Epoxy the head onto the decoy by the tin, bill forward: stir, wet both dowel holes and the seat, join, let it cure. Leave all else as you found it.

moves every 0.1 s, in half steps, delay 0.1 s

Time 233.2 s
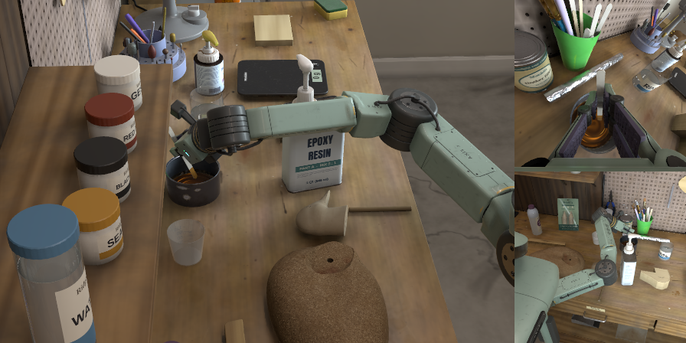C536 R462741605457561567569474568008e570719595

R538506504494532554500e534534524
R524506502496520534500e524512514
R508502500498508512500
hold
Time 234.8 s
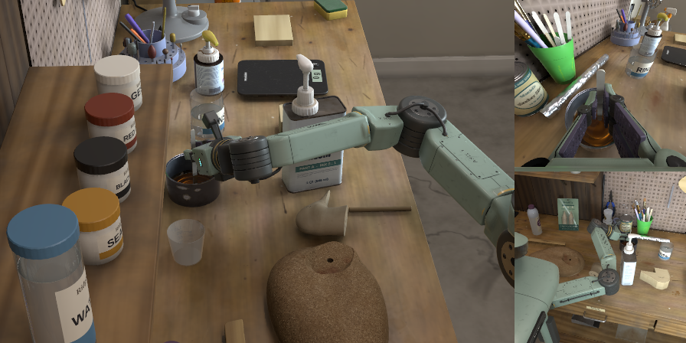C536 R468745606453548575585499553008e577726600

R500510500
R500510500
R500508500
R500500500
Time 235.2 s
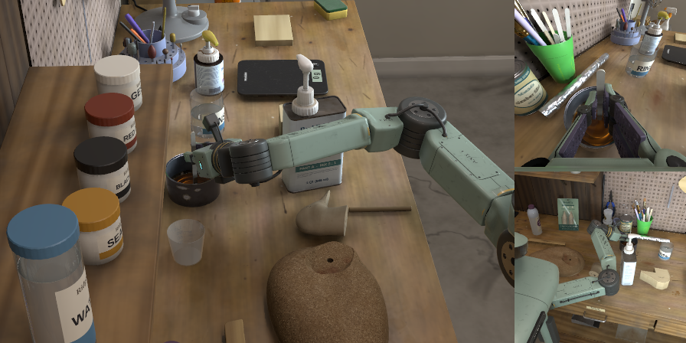C536 R468746606453547575585499553008e577727600

hold
hold
hold
hold
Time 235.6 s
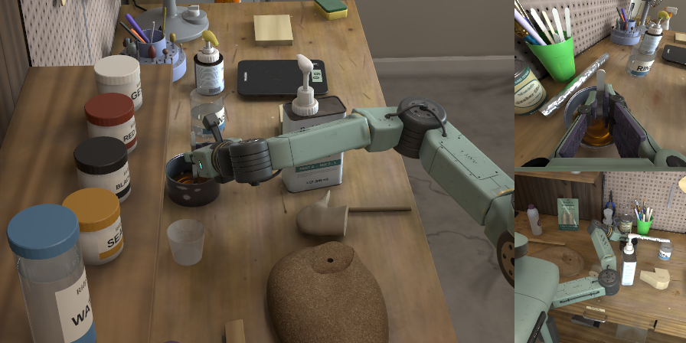C536 R468746606453548575585499553008e577727600

hold
R488498502
R478496500
R480498482
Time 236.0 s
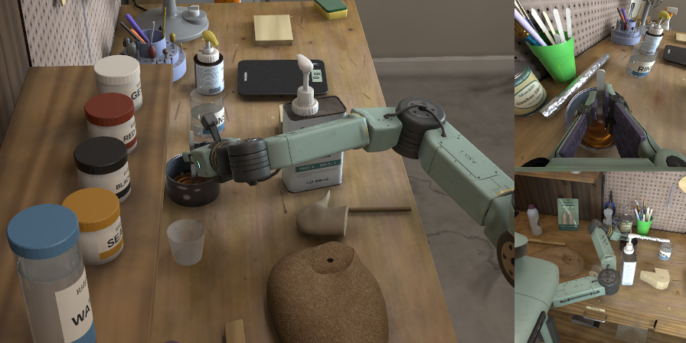C536 R466746606454548575585499553008e576727600

R494498466e484478488
R520498472e506466498
R542498492e530476512
R544502518e542492520
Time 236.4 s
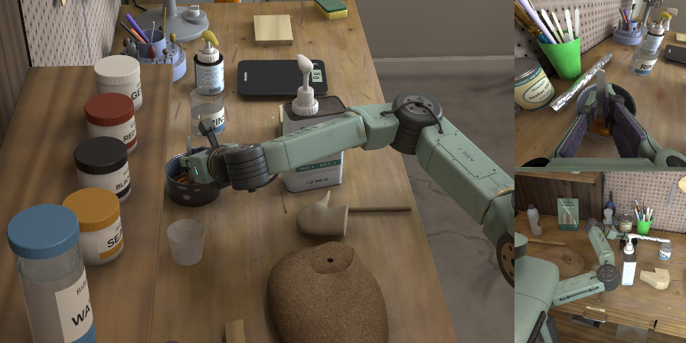C536 R467745601453547575585499553008e574723598

R532502536
R510500544
R488500544
R466500532
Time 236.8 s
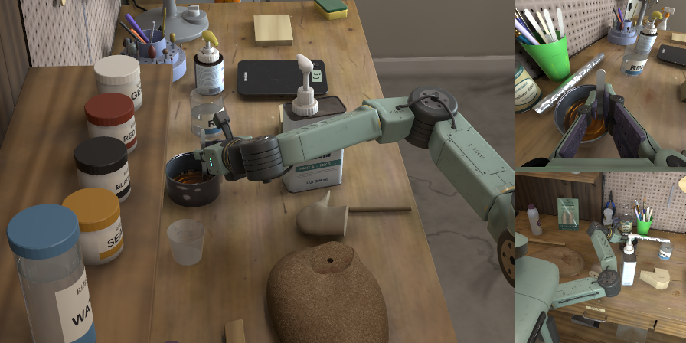C536 R472745608454548575585499553008e582722602

R454500512
R452500486
R462500464
R486500448
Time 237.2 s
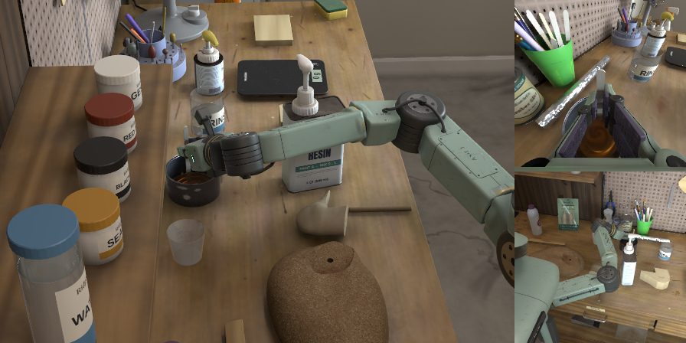C536 R463746609454548575585499553008e576722599

R511500442
R540498458
R560498481
R562500517
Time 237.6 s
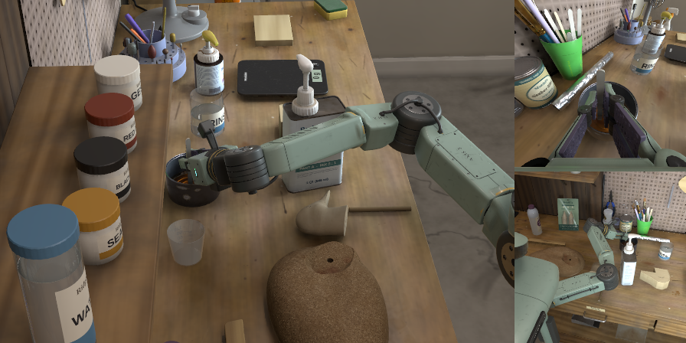C536 R467745599453547575584499554008e573722598

R552502548
R521502570
R485500574
R446500552
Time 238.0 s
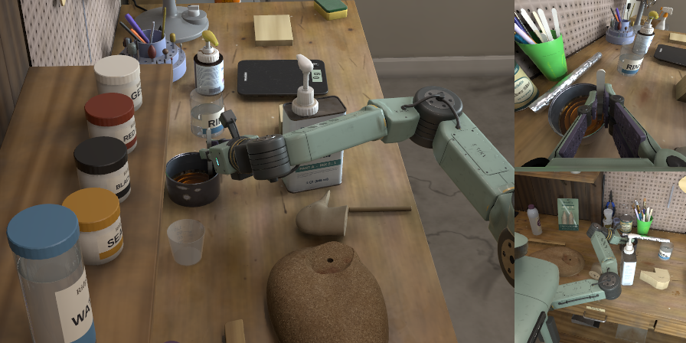C536 R475745610454548575585499553008e584723603

R424500519
R426500477
R443500442
R481498420
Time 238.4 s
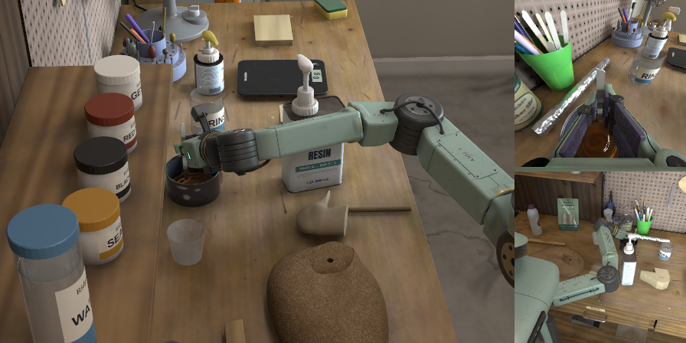C536 R461746611454548575585499553008e575723599

R521498420
R558498449e524488512
R576500483
R572500525
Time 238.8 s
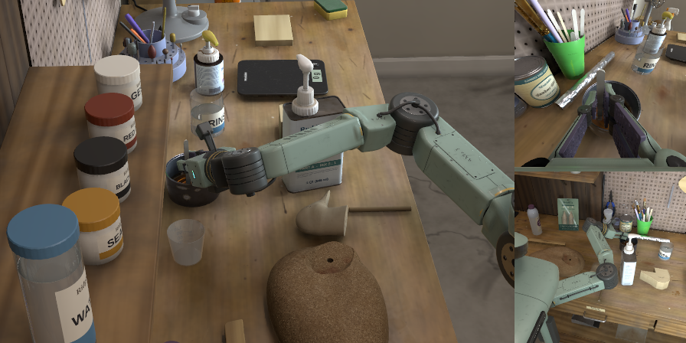C536 R467745597453547575584499554008e572722597

R550502556
R515502572
R479500566
R450500540
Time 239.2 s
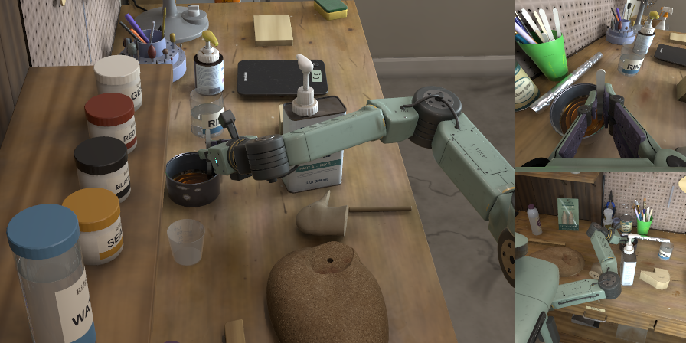C536 R474745609454548575585499553008e584722603

R438500511
R446500478
R464500454
R492500446
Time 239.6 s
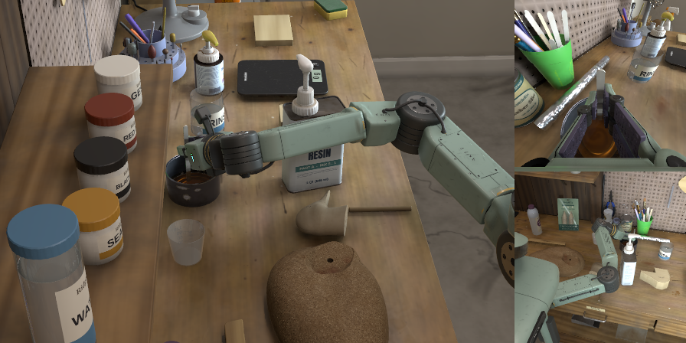C536 R463746609454548575585499553008e576723599

R516498450
R536498470
R546500492
R544502516
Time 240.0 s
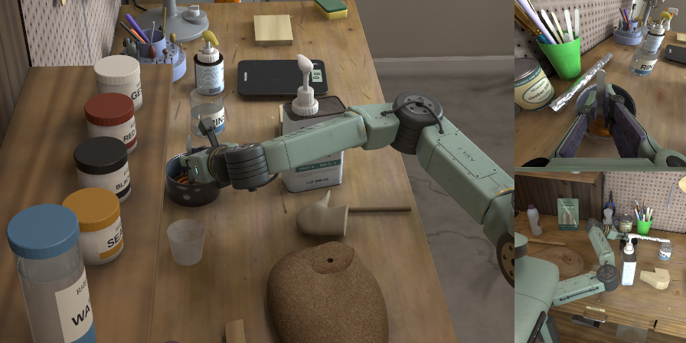C536 R467745601453547575584499554008e574723598

R532500534
R510500546
R488500546
R466502532
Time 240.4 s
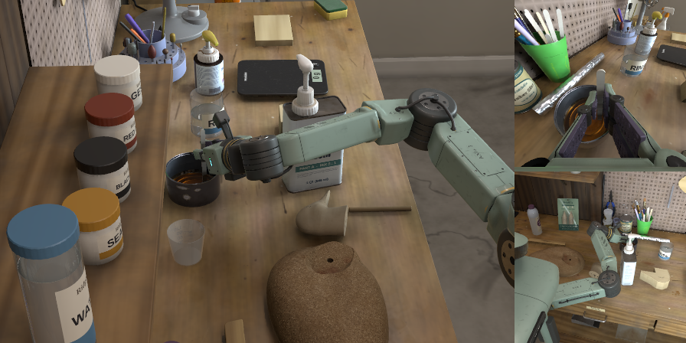C536 R472745608454548575585499553008e581723602

R454500512
R452500486
R460500462
R486500446e470490482
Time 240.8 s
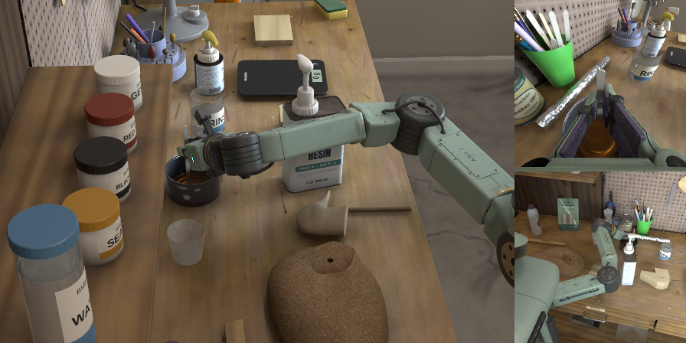C536 R463746609454548575585499553008e575724599

R511498440
R542498456
R562500481
R566500519
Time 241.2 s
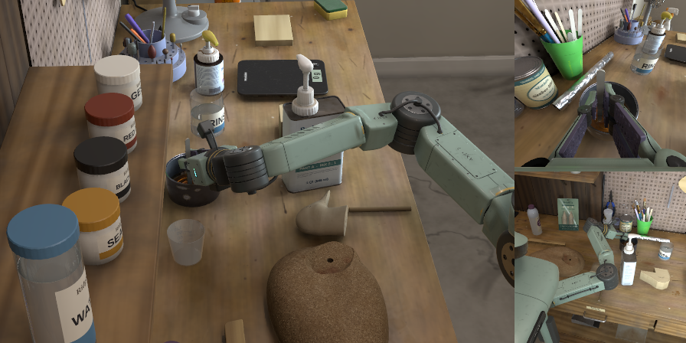C536 R467745599453547575584499554008e573722597

R554500550
R521502572
R483502574
R446502552
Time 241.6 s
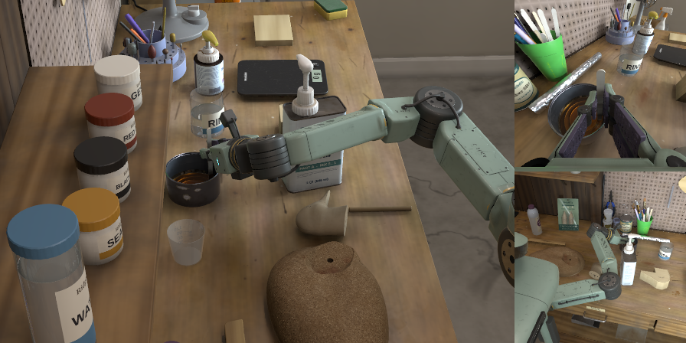C536 R475745610454548575585499553008e584723603

R422500521
R424500477
R443500440
R483498420
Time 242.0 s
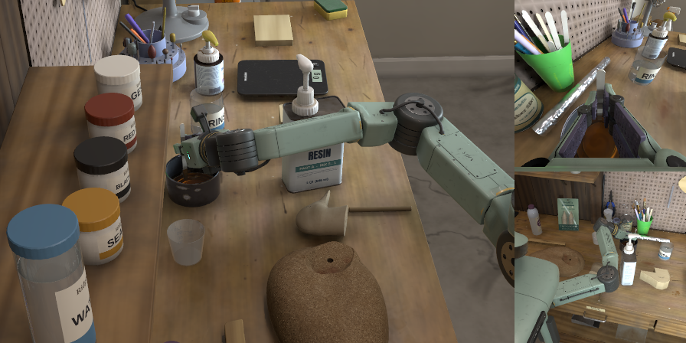C536 R460746611454548575585499553008e575723599

R523498424
R558498449
R572500477e546478522
R552500496e538476516
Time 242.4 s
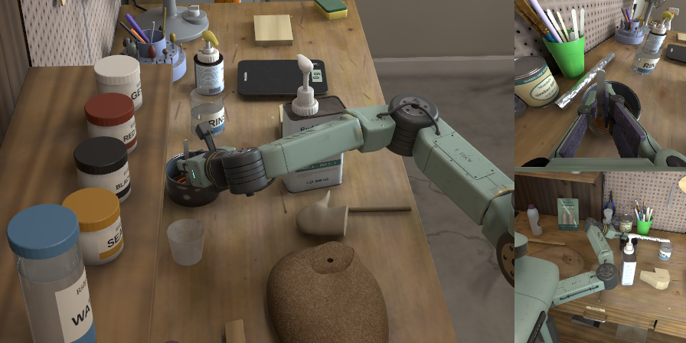C536 R467745597453547575584499554008e572723597

Re514486504
hold
hold
hold
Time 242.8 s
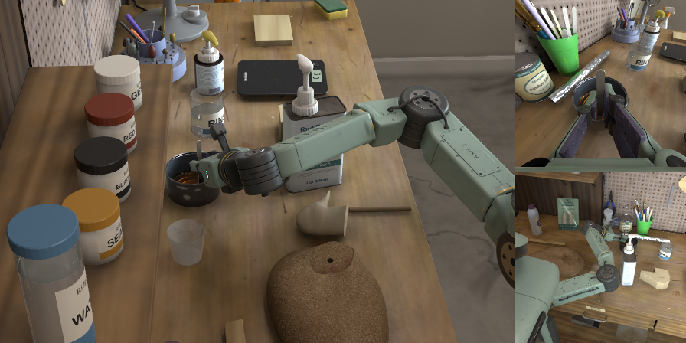C536 R471746597454548575585499553008e577720599

hold
hold
hold
R520500530
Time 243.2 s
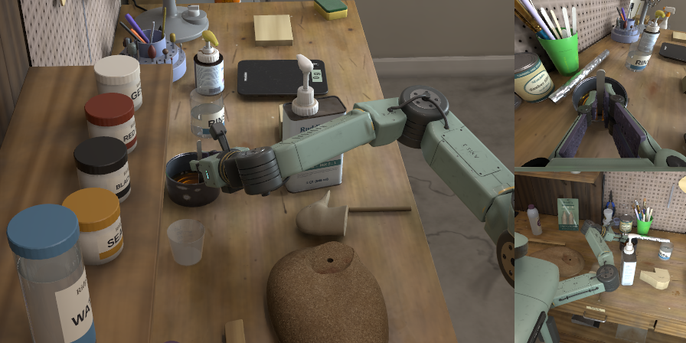C536 R471745597454548575585499553008e577720599

R533500558
R513500572
R481500564
R452502538
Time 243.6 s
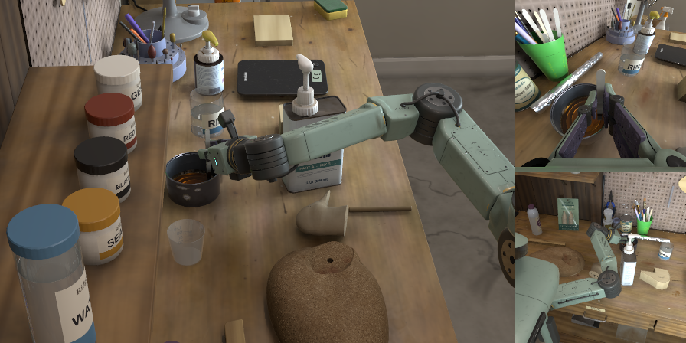C536 R474745609454548575585499553008e584720602

R440500511
R446498478
R464500458
R492500448
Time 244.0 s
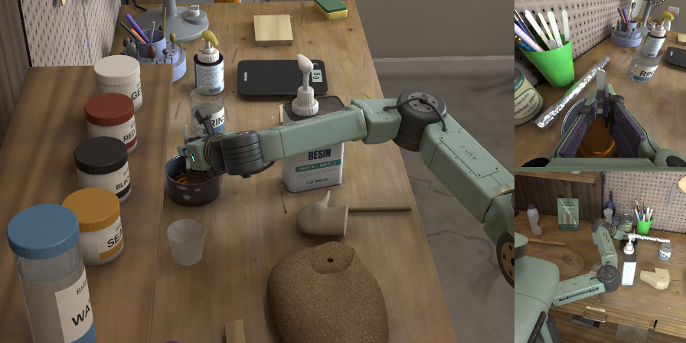C536 R463746609454548575585499553008e576721599

R516500452
R534498470
R544500490
R542500514
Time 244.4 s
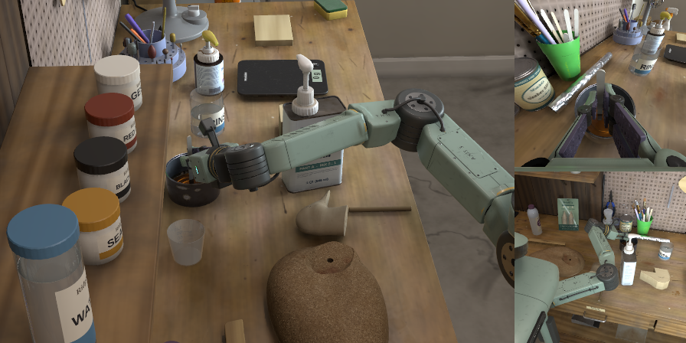C536 R467745601453547575584499554008e574721598

R532500534
R512500548
R490500546
R466500534
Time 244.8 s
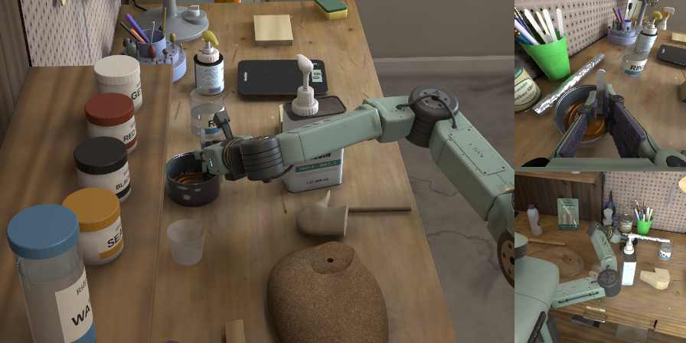C536 R472745608454548575585499553008e582721602

R450500514
R448500486e452494476
R458500460
R483500442
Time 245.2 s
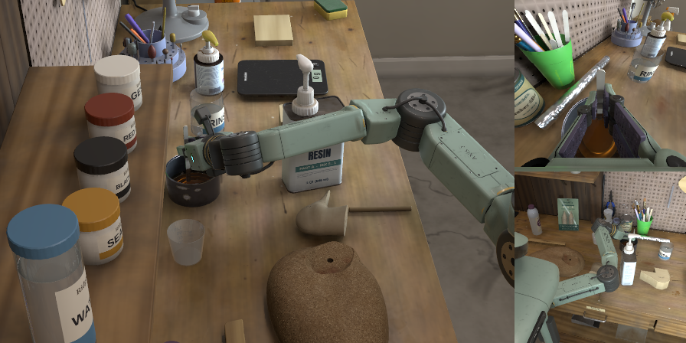C536 R463745609454548575585499553008e576721599

R511500438
R544498454
R566498479
R568500519
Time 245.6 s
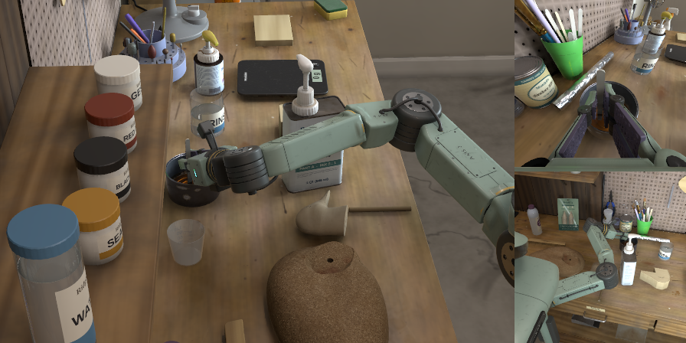C536 R467745598453547575584499554008e573720597

R552500552
R519502574
R483502576
R444502556
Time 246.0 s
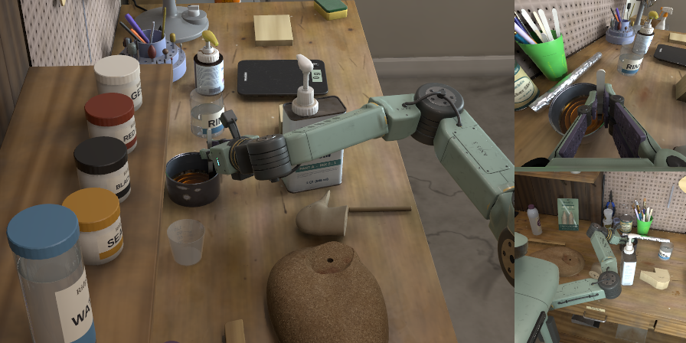C536 R475745610454548575585499553008e585721603

R422500521
R426500475
R445500440
R483498422
